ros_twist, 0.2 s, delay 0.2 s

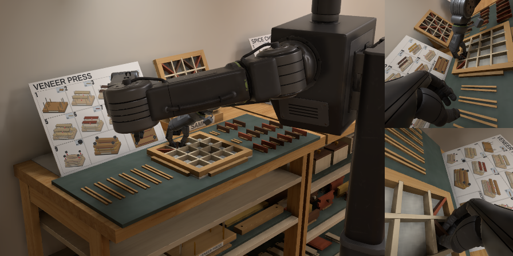R 558 -156 38, 13 -11 -99, 85 53 5, 7, tips 12 30 105, 18 49 105, 4 49 104, -8 33 56, -18 33 51. L 519 109 164, 0 0 -100, -49 87 0, 13, tips 13 -27 105, 20 -52 106, 5 -52 105, -8 -34 56, -18 -33 50. Base. Camera -320 1216 705, 48 -80 -35, -86 -51 0

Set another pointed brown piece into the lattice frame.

right_twist: {linear: {x: -0.017, y: -0.098, z: 0.080}, angular: {x: 0.00, y: -0.08, z: 0.31}}
right_gripper: {position: 0.010}
right_thumb: {thumb_x: 0.000, thumb_y: 0.000, thumb_z: 0.000}
right_index: {index_x: 0.005, index_y: 0.003, index_z: 0.000}
right_middle: {middle_x: 0.002, middle_y: 0.003, middle_z: 0.005}
right_ring: {ring_x: 0.000, ring_y: 0.000, ring_z: 0.000}
right_little: {little_x: 0.000, little_y: 0.000, little_z: 0.000}
left_twist: {linear: {x: 0.000, y: 0.000, z: 0.000}, angular: {x: 0.00, y: 0.00, z: 0.00}}
left_gripper: {position: 0.013}
left_thumb: {thumb_x: 0.000, thumb_y: 0.000, thumb_z: 0.000}
left_index: {index_x: 0.000, index_y: 0.000, index_z: 0.000}
left_middle: {middle_x: 0.000, middle_y: 0.000, middle_z: 0.000}
left_ring: {ring_x: 0.000, ring_y: 0.000, ring_z: 0.000}
left_little: {little_x: 0.000, little_y: 0.000, little_z: 0.000}
cmd_vel: {linear: {x: 0.000, y: 0.000}, angular: {z: 0.00}}
